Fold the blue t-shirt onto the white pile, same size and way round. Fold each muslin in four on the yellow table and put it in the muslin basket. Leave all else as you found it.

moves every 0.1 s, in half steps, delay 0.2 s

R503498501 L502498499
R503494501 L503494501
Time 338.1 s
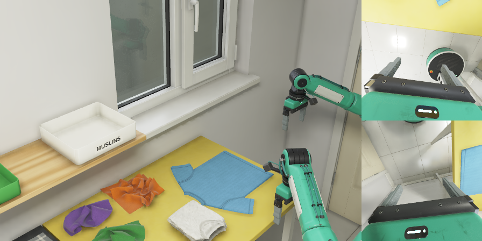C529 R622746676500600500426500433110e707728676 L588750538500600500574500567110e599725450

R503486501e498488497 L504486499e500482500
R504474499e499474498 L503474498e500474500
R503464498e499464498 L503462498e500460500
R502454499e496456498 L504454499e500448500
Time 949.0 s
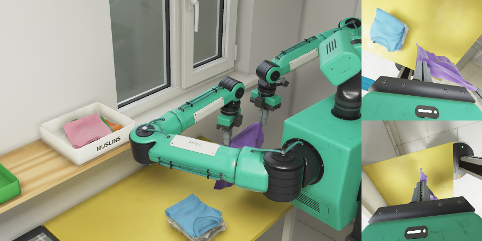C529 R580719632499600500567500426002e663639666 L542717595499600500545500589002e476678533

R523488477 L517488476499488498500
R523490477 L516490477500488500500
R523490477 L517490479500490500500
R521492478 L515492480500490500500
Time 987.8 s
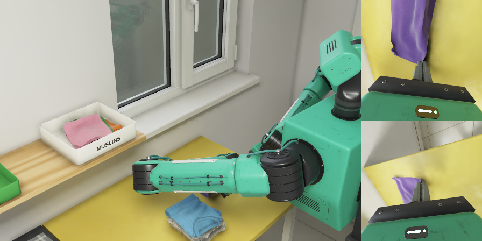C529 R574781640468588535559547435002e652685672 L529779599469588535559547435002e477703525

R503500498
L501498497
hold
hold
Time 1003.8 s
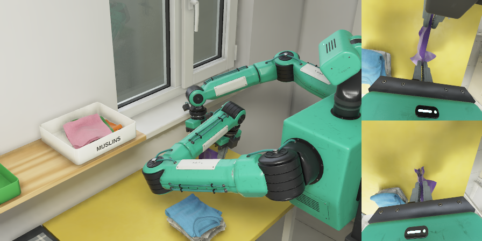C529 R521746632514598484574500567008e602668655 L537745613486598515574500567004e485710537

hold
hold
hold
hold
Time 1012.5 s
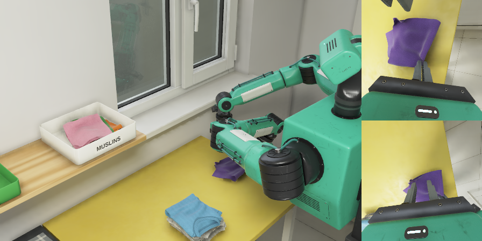C529 R544766659499600491584505553028e630676669 L571779647459591490569538562004e539702582

R483498465509504499500e470498489
R493498483e489498495
Re493500497
hold
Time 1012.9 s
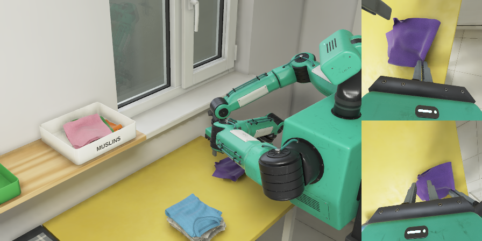C529 R539766651500600500587500550028e623673666 L571779647459591490569538562004e539702582

hold
hold
R494498485500502500472
R491500472500506500500
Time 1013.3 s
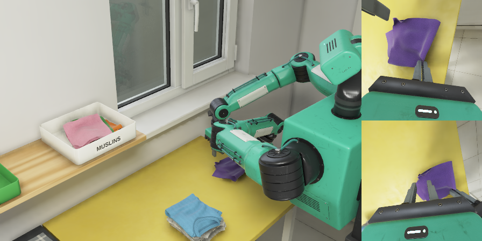C529 R539766650500600500587500550028e622673666 L571779647459591490569538562004e539702582

R489504466500508500500
R488506465500508500500
R489510466500508500500
R490512468500510500500
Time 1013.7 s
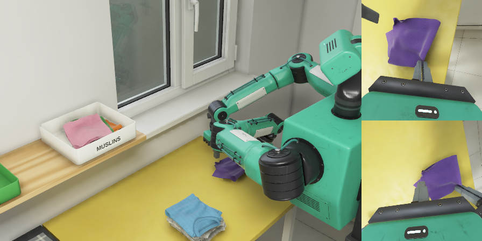C529 R537767645500600500589500546000e620673665 L571779647459591490569538562004e539702582

R493514468500510500500
R495514472500508500500
R497516475500506500500
R500520478
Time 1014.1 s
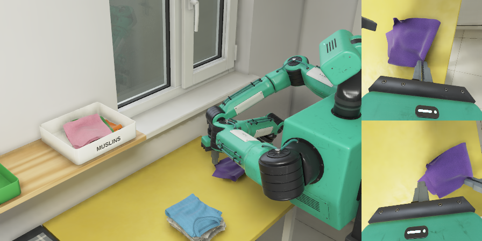C529 R535770639500600500592500540000e616676663 L571779647459591490569538562004e539702582

R501522480e488510494
R503522483
R502512489
hold
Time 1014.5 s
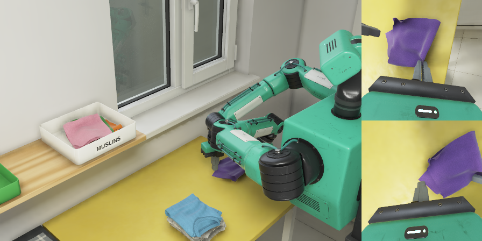C529 R535775635500600499592500538000e613678662 L572779647459591490569538562004e539702582

hold
R500502500
R500508500
R499512498
R499514498
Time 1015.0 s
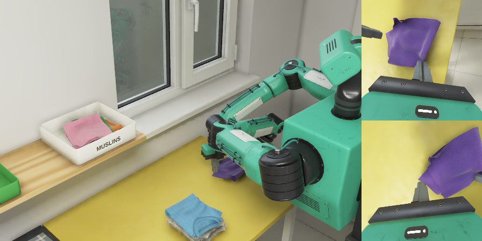C529 R535777634500600499592500538000e613679662 L571779647459591490569538562004e539702582

R499512498
R499510498
hold
hold
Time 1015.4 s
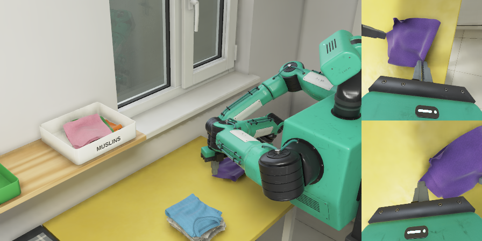C529 R535780634500600499592500538000e612681661 L571779647459591490569538562004e539702582

hold
hold
R499500498
R499504498
R501506497
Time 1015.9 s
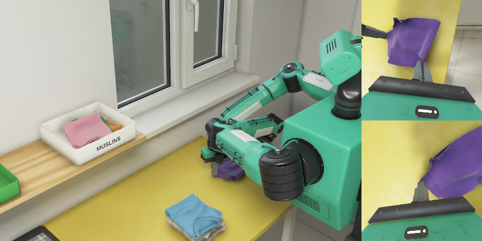C529 R534781634500600499592500538000e612682661 L571779647459591490569538562004e539702582

R501504497
R501502497
hold
hold
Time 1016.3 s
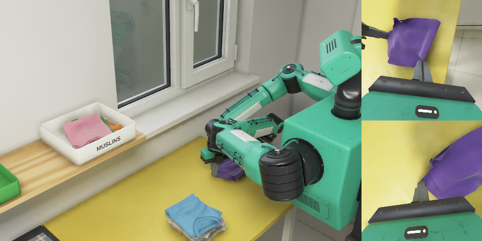C529 R534782634500600499592500538000e612682661 L571779647459591490569538562004e539702582

hold
hold
R501500497
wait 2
R498500501500502500500
R498500504500504500500
R499498506500506500500
R498498508501508502500 L499498498
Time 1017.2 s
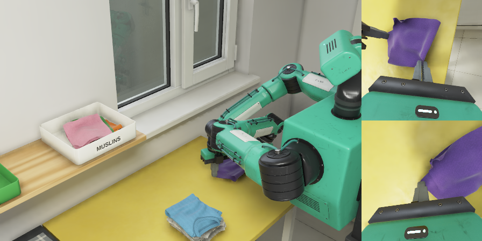C529 R534782635500600499593500538000e612683661 L571779647459591490569538562004e539702582

R498500511501510502500
R498500511500510500500
R498498511502510499500
R498498511502510499500
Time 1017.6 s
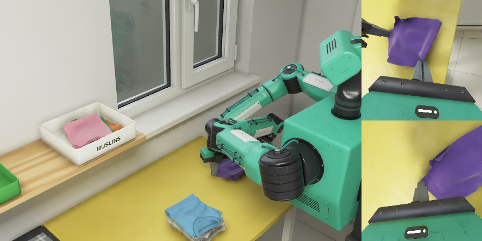C529 R534782637499600500595501532000e612683661 L571779647459591490569538562004e539702582

R497500514500510500500
R497500514500512500500e496500498
R499498513500512500500
R499498513500510500500
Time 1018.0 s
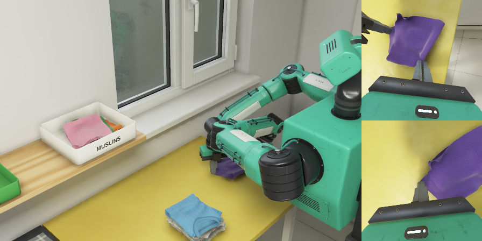C529 R533782640500600500597500525000e613684661 L571779647459591490569538562004e539702582

R499500513500510500500
R501500512500510500500
R501498509500508500500
R500498507500508500500
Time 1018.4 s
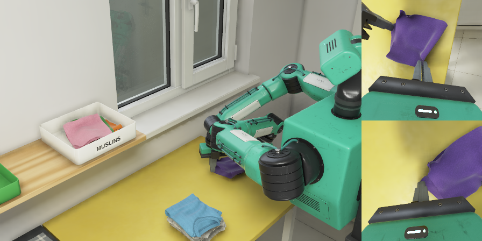C529 R533782643500600500599500516000e613683661 L571779647459591490569538562004e539702582

R500500507501506502500
R499498506503504501500
R499498503502504499500
R499500498500502500500
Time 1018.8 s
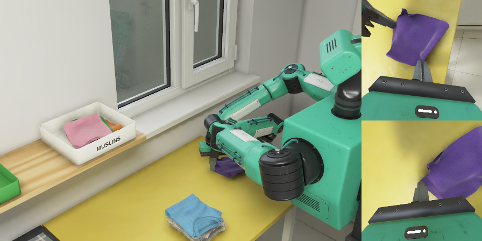C529 R533782646499600499599501510000e614683662 L571779647459591490569538562004e539702582

hold
hold
R501490497
R499478498
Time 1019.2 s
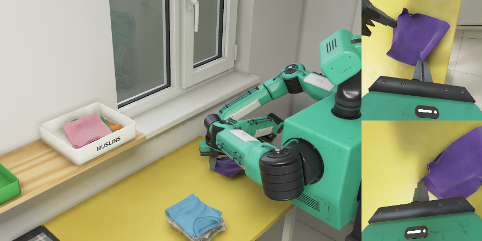C529 R533782646500600500600500509000e614683662 L571779647459591490569538562004e539702582

R497468499
R497464499500498500500
R497458502
R498452508500496500500e505474504
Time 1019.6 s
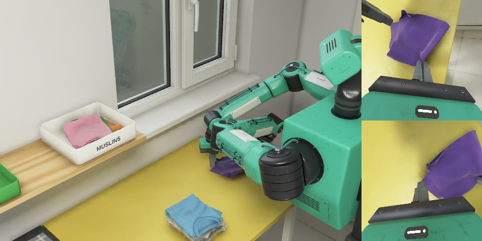C529 R533778646500600500600500509000e615681662 L571779647459591490569538562004e539702582

R499446516e505470504
R499442520500496500500e508474504
R501446523500494500500e511476505
R505452525
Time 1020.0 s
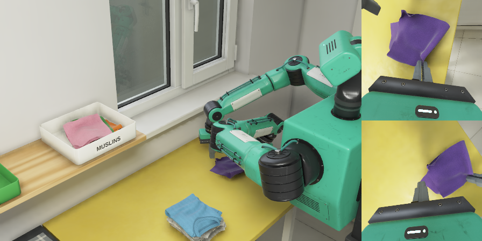C529 R532767649499600500599501511000e616675663 L571779647459591490569538562004e538703582

R509456528502496499500
R513460530
R517462532500498500500
R522462536500496500500
